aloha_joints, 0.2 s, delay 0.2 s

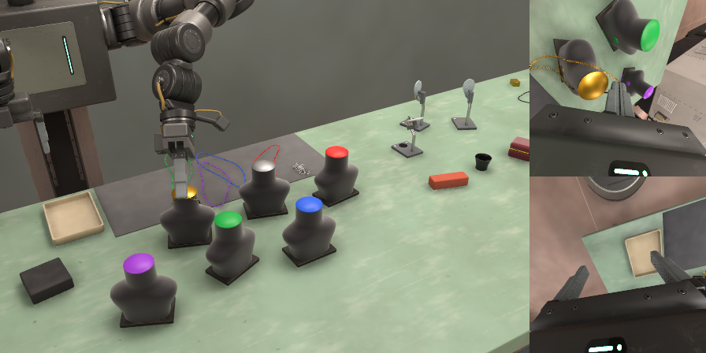R joints 143 3 -134 114 -34 35 -163, 449 -82 153, 0 0 -100, 0 100 0, 110. L joints 114 30 -118 91 -44 -6 43, 713 197 130, 60 -22 -77, 72 -26 64, 0. Torso joints 642. Camera 1556 20 684, -79 32 -53, 40 92 -3
[1.995, 0.525, -2.068, 1.585, -0.761, -0.099, 0.742, 0.00, 2.498, 0.055, -2.346, 1.991, -0.594, 0.606, -2.841, 1.00, 0.642]

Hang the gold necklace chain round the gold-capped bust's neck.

[1.947, 0.567, -2.017, 1.523, -0.805, -0.070, 0.955, 0.00, 2.498, 0.054, -2.346, 1.990, -0.595, 0.606, -2.841, 1.00, 0.642]
